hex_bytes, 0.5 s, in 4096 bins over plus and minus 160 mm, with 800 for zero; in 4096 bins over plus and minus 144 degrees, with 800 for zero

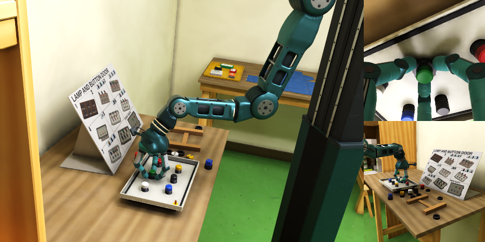R -37 653 998, 0 100 -1, 92 0 40, 26, tips 0 -21 152, 18 11 152, -19 11 152. Base. Camera 696, 4 42 91, 100 -9 0

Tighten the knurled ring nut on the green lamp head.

8027F87DF803800823E9A8007698428BC86785F74D85F85E800800800
